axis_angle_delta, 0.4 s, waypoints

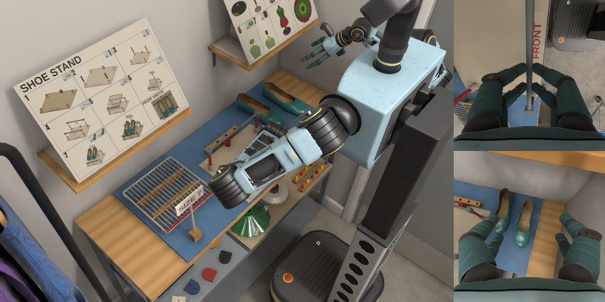R 452 -320 281, 68 18 -71, 26 -97 0, 93, tips 19 -55 131, 19 54 131, -19 54 131, -19 -54 131. L 313 128 90, 16 -2 -99, -99 0 -16, 5, tips 19 11 131, 19 -11 131, -19 -11 131, -19 11 131. Base. Camera -241 875 1253, 46 -47 -75, -73 -68 -2

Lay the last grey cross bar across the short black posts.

right position: 0.0 0.0 0.0; rotation: -0.30 -0.95 -0.01 0.1; gripper: 9.3; thumb: 0.0 0.0 0.0; index: 0.0 0.0 0.0; middle: 0.0 0.0 0.0; ring: 0.0 0.0 0.0
left position: 0.0 0.0 0.0; rotation: -0.97 -0.01 -0.26 0.1; gripper: 2.3; thumb: 0.0 1.0 0.0; index: 0.0 -0.9 0.0; middle: 0.0 -0.9 0.0; ring: 0.0 1.0 0.0
base: 0.0 0.0 0.0
